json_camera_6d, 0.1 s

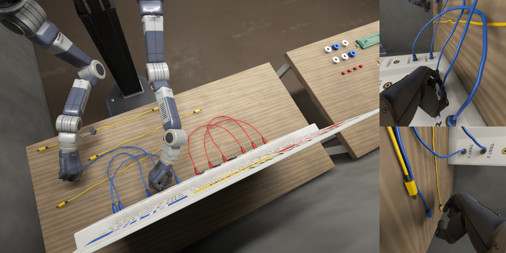R -518 205 751, -67 62 42, 61 78 -18, 12, tips 17 28 107, 18 66 108, 6 43 75, -10 40 66, -21 39 60. L -111 257 748, 24 87 43, 92 -35 19, 2, tips 18 -35 106, 19 -59 108, 7 -45 62, -10 -43 56, -22 -42 51. Base. Camera 868, 9 -30 -95
{"right": {"position": [-0.518, 0.205, 0.751], "rotation": [0.435, -0.132, 0.891, 0.605, 0.775, -0.181], "gripper": 0.012, "thumb": [0.017, 0.028, 0.107], "index": [0.018, 0.066, 0.108], "middle": [0.006, 0.043, 0.075], "ring": [-0.010, 0.040, 0.066], "little": [-0.021, 0.039, 0.060]}, "left": {"position": [-0.111, 0.257, 0.748], "rotation": [-0.320, -0.344, 0.883, 0.916, -0.352, 0.194], "gripper": 0.002, "thumb": [0.018, -0.035, 0.106], "index": [0.019, -0.059, 0.108], "middle": [0.007, -0.045, 0.062], "ring": [-0.010, -0.043, 0.056], "little": [-0.022, -0.042, 0.051]}, "base": [0.000, 0.000, 0.000]}

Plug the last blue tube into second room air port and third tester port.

{"right": {"position": [-0.521, 0.214, 0.780], "rotation": [0.413, -0.169, 0.895, 0.599, 0.790, -0.128], "gripper": 0.012, "thumb": [0.017, 0.028, 0.107], "index": [0.017, 0.066, 0.108], "middle": [0.006, 0.043, 0.074], "ring": [-0.010, 0.040, 0.066], "little": [-0.021, 0.039, 0.059]}, "left": {"position": [-0.108, 0.260, 0.745], "rotation": [-0.321, -0.339, 0.884, 0.914, -0.355, 0.196], "gripper": 0.000, "thumb": [0.018, -0.060, 0.088], "index": [0.024, -0.031, 0.086], "middle": [0.007, -0.045, 0.062], "ring": [-0.010, -0.044, 0.056], "little": [-0.021, -0.042, 0.051]}, "base": [0.000, 0.000, 0.000]}
